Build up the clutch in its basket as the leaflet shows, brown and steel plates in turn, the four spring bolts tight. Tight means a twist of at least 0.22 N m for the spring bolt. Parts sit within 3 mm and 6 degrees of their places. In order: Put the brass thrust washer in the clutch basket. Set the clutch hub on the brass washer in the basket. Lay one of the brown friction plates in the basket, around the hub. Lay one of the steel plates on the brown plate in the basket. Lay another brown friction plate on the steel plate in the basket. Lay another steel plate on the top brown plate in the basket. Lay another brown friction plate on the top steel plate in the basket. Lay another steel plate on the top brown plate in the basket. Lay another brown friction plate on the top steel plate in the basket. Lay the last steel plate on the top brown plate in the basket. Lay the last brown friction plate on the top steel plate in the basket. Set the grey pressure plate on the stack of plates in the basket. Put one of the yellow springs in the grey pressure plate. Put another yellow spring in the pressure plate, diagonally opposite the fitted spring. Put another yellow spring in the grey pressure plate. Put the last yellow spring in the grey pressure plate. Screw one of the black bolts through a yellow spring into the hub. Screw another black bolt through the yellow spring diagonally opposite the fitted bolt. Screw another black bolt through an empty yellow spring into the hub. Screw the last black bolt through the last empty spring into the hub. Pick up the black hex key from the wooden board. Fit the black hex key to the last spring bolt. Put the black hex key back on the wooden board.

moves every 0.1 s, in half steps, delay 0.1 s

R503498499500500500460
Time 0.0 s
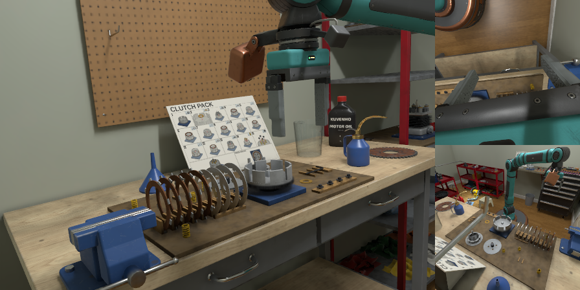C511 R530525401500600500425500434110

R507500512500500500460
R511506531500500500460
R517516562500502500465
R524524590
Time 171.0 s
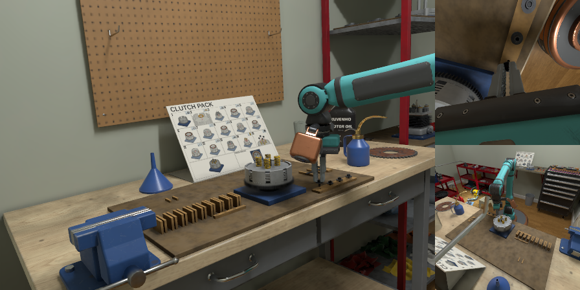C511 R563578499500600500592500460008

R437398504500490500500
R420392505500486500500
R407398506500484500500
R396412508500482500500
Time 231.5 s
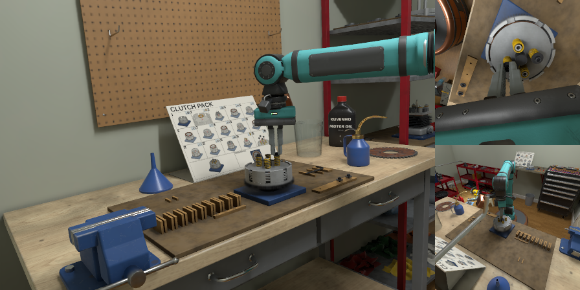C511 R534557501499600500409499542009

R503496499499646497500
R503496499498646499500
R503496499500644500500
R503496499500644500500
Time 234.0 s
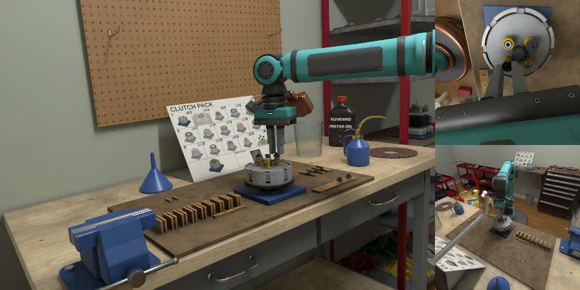C511 R534557501501600500417501555016

R503496499501356503500
R503496499501356503500
R503498499499356502500
R503498499500356500500
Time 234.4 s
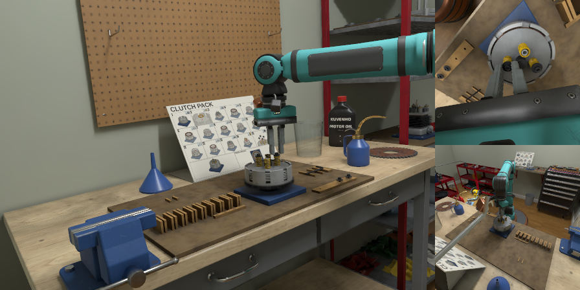C511 R534557501500600500403500476016

R503498499500356500500
R503498499500354500500
R503498499499354502500
R503498499499356502500
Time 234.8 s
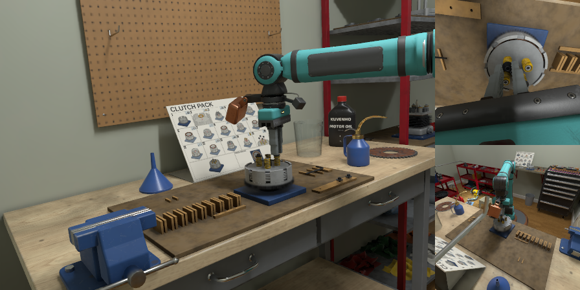C511 R534557501501600500452501412016

R503496499499356502500
R502496501499356502500
R502498501500356500500
R502498501500356500500
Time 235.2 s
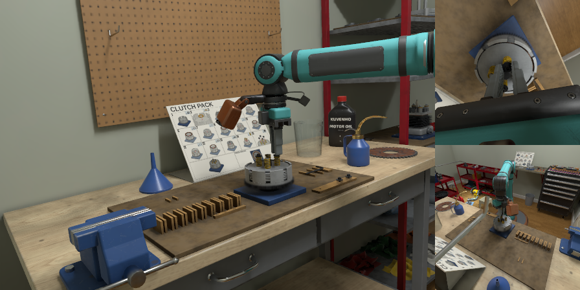C511 R534557501500600500543500410016

R501498498500356500500
R501496498498356499500
R503498499498356499500
R503498499498372499500
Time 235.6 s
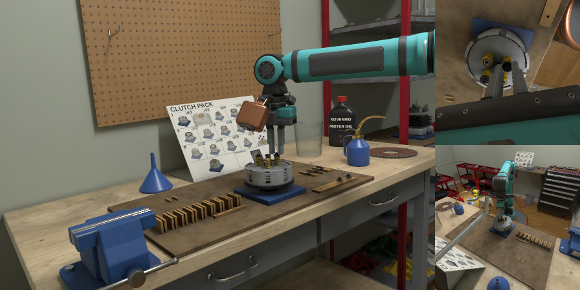C511 R534557501500600500595500470016

R503498499500414500500
hold
hold
hold
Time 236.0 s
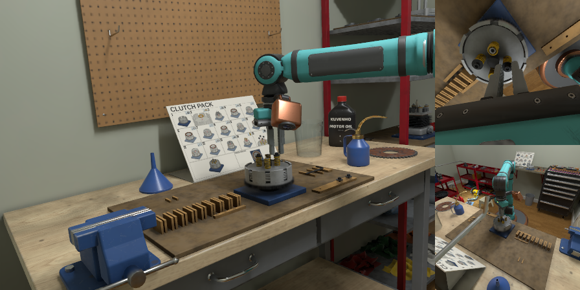C511 R534557501500600500599500516016

hold
R503498499500500500485
hold
hold
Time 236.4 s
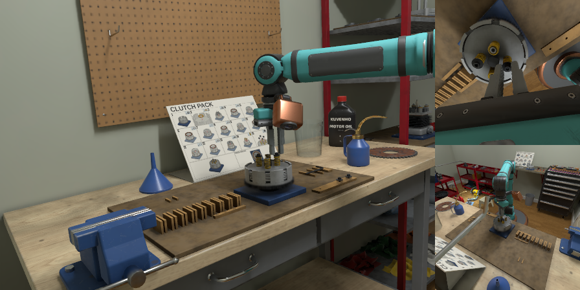C511 R534557501500600500598500518008

hold
R503498499500504500500
R503498499500538500500
R503498499500582500500
R503498499500618500500
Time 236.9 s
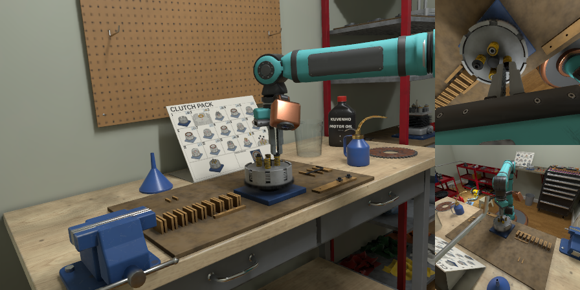C511 R534557501500600500600500500008

R503498499500636500500
R503498499500642500500
R503498499502644501500
R503498499502644501500
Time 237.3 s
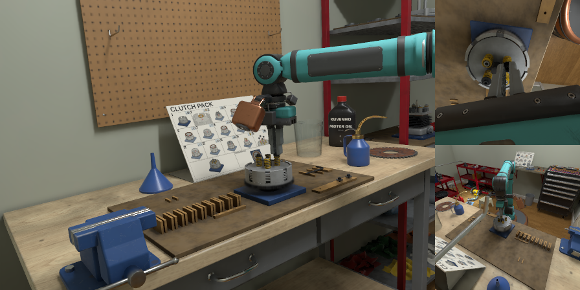C511 R534557501501600500570499428008

R503498499502644501500
R503498499502644501500
R503498499502646501500
R503498499502646501500
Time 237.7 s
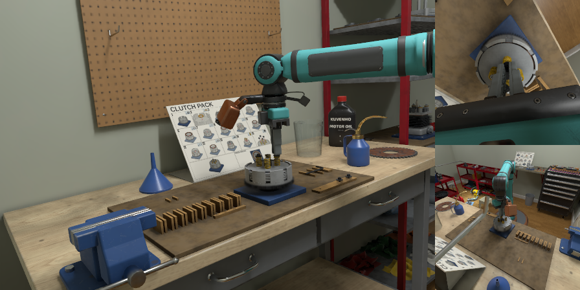C511 R534557501500600500494500400008

R502498501500644500500
R502498501501644498500
R502498501501644498500
R503498499503644499500
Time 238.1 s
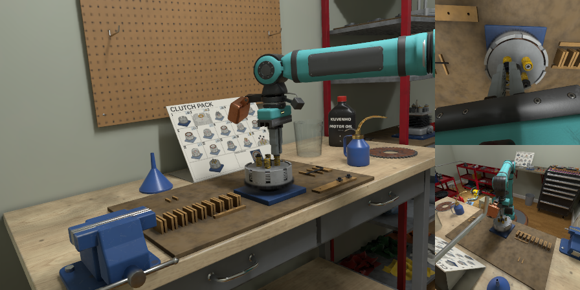C511 R534557501500600499429500429008

R503498499503644499500
R503498499501644498500
R503498499501644498500
R503498499500646500500
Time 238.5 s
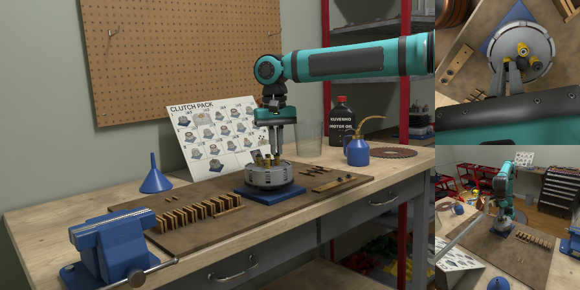C511 R534557501500600500401500515008

R503498499500646500500
R503498499500644500500
R503498499498644499500
R503498499498644499500
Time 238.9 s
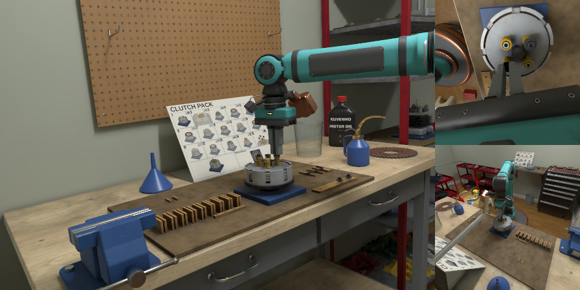C511 R534557501500600500436499577008

R504498501498644499500
R503498499498644499500
R503498499498616499500
R503498499500572500500
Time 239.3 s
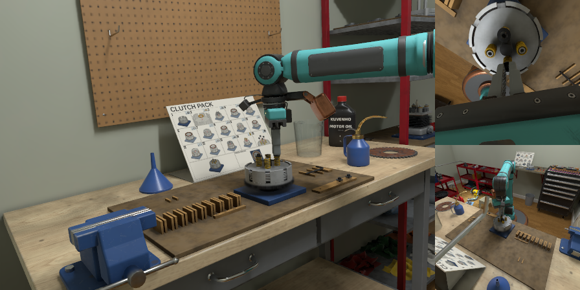C511 R534557501500600500513500599008

hold
R503498499500510500500
hold
hold
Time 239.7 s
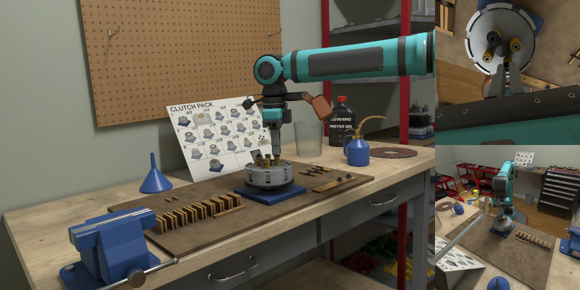C511 R534557501500600500534500594008

R503498499500500500510
R503498499500500500507
hold
hold
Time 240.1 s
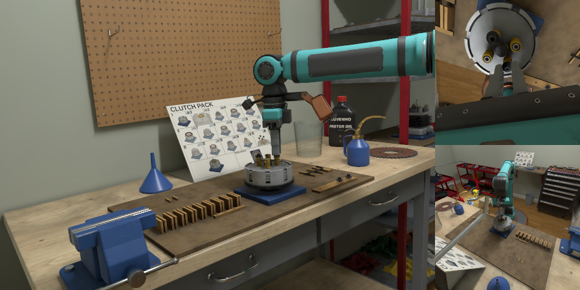C511 R534558501500600500534500594015

R503498499500490500500
R503498499500450500500
R503498499500406500500
R503496499500374500500
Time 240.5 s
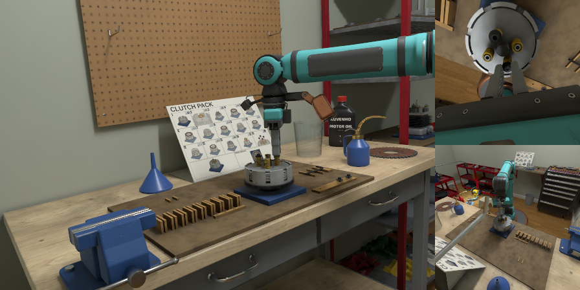C511 R534558501500600500520500598015

R503496499500360500500
R503496499500356500500
R503498499500354500500
R503498499500356500500
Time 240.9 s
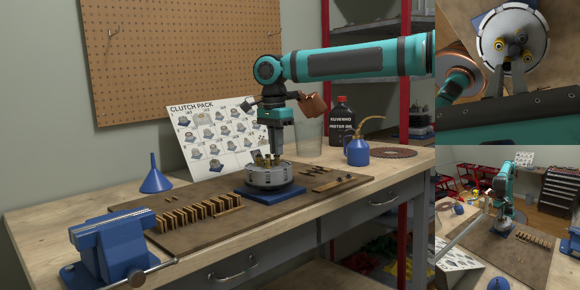C511 R534557501501600500444501583015

R503498499500356500500
R503498499501356503500
R503498499501356503500
R503496499499356502500
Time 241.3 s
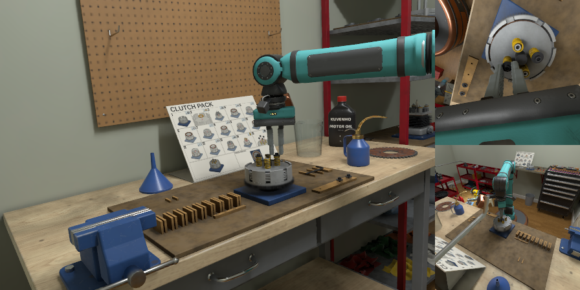C511 R534558501500600500400500505015

R503496499500356500500
R503498499500354500500
R503498499499354502500
R503498499499356502500
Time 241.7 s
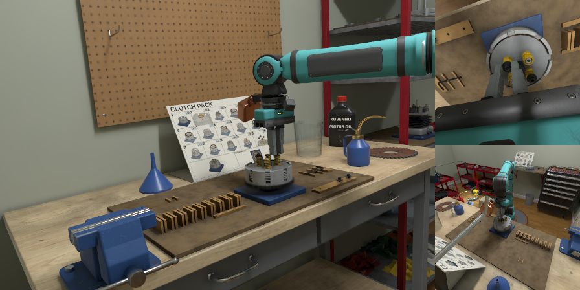C511 R534558501501600500429501429015

R503498499499356502500
R503498499499356502500
R503496499499356502500
R503496499499356502500
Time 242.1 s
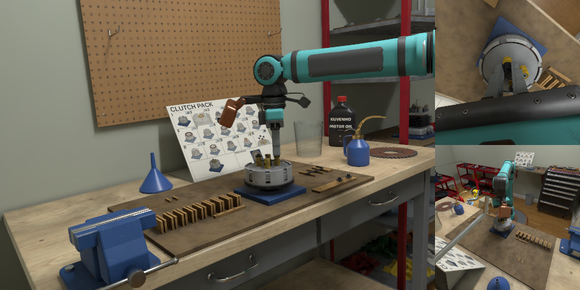C511 R534558501500600500494500400015

R503496499499356502500
R503498499500356500500
R502498501500356500500
R500498500500354500500
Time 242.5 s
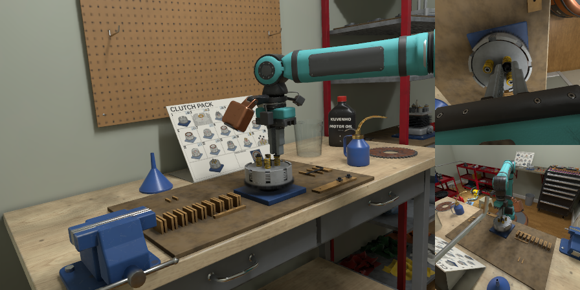C511 R534557501500600500577500436015

R501498498500354500500
R503498499498360499500
R503498499498398499500
R503498499498442499500
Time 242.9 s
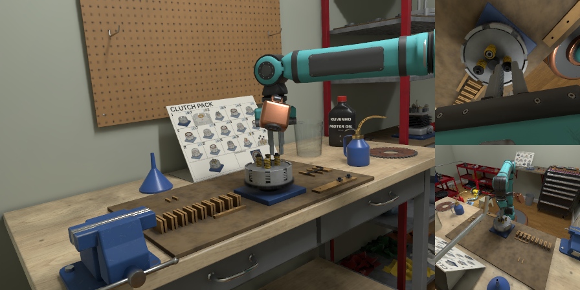C511 R534558501500600500600500502015

R503498499500478500500
R503496499
hold
hold
R503498499500500500485
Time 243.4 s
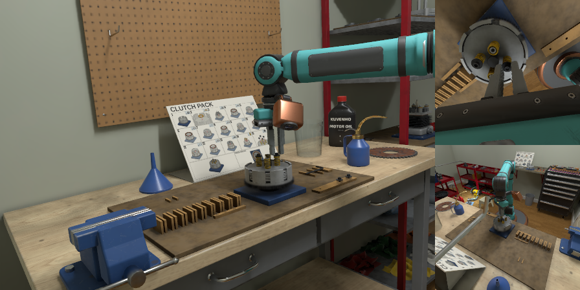C511 R534557501500600500598500518015

hold
hold
hold
R503498499500522500500
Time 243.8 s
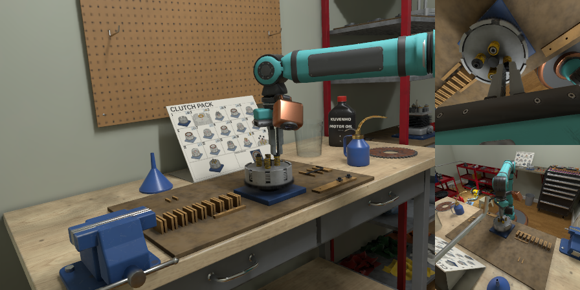C511 R534557501500600500598500518008

R503498499500564500500
R503498499500604500500
R503498499500628500500
R503498499500638500500
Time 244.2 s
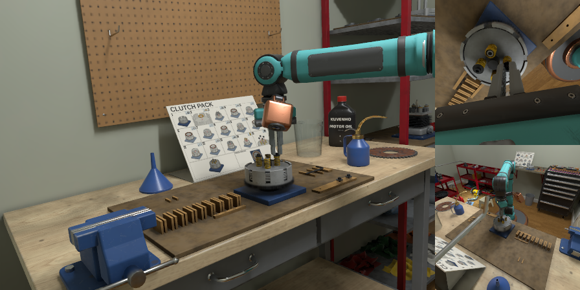C511 R534557501500600500599500490008

R503498499502642501500
R503498499502642501500
R503498499502642501500
R503498499502642501500
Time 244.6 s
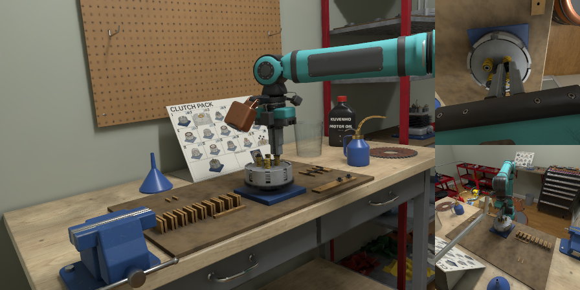C511 R534558501500600500554500416008

R503498499502642501500
R503498499502642501500
R502498501500642500500
R502498501500642500500
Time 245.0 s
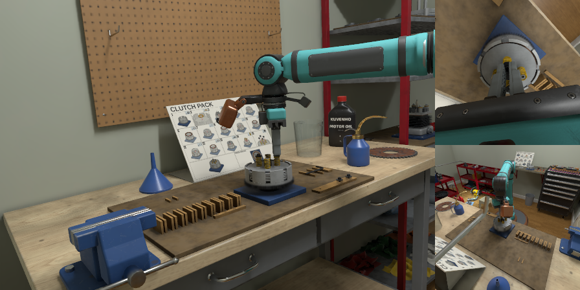C511 R534558501500600500485500401008

R502498501501642498500
R503498499501644498500
R503498499501644498500
R503498499503642499500
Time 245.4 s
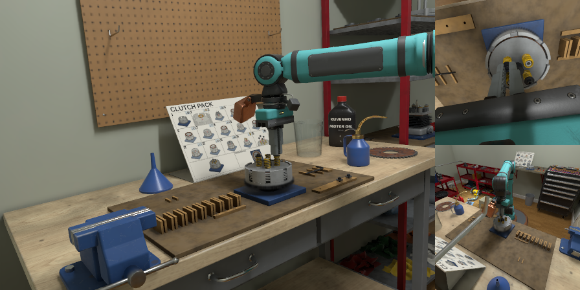C511 R534558501500600500412500452008

R503498499501642498500
R503496499501642498500
R503496499500642500500
R503496499500642500500
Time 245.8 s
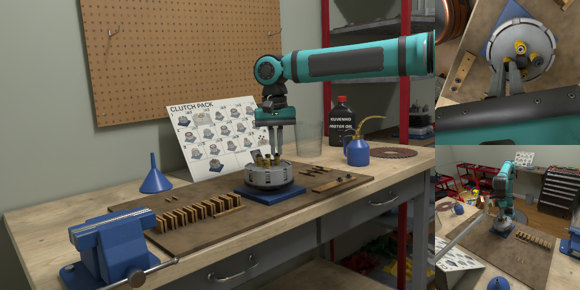C511 R534558501500600500405500532008

R503496499500642500500
R504496501498622499500
R504496501498580499500
hold
